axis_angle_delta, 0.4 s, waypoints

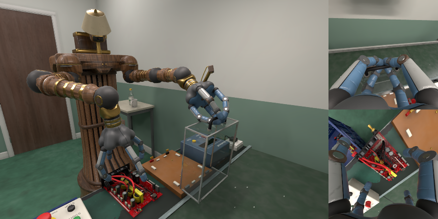R 889 -292 116, 6 12 -99, 100 7 7, 195, tips 0 -121 175, 85 0 179, 0 122 173, -70 0 179. L 1155 -51 323, 85 -25 -46, 18 -69 70, 2, tips 0 11 175, 9 -2 173, -1 -11 175, -14 -2 177. Camera 1422 -556 500, -72 65 -26, 67 74 -2

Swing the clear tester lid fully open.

right position: -0.1 0.0 -0.7; rotation: 0.07 -0.93 0.36 0.3; thumb: 0.0 0.0 0.0; index: 0.0 0.0 0.0; middle: 0.0 0.1 0.0; ring: 0.0 0.0 0.0
left position: 0.8 0.0 -0.2; rotation: -0.30 -0.86 0.42 1.2; gripper: 0.0; thumb: 0.0 -0.4 -0.3; index: -0.5 0.2 -0.3; middle: 0.1 0.9 -0.5; ring: 1.4 0.2 -0.8
